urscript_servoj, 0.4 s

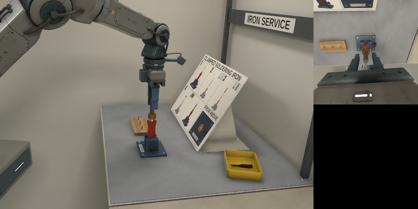R joints -8 41 41 79 -27 70 -148, 549 318 170, -1 0 -100, 33 -94 0, 38. Torso joints 487. Camera 630 -629 504, -7 94 -33, 100 8 3
servoj([-0.1436, 0.7204, 0.7129, 1.3807, -0.4735, 1.2240, -2.5806])
rq_move(166)
set_torso([0.487])

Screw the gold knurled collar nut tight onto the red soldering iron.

servoj([-0.0936, 0.6635, 0.7396, 1.5109, -0.5207, 1.0553, -2.6413])
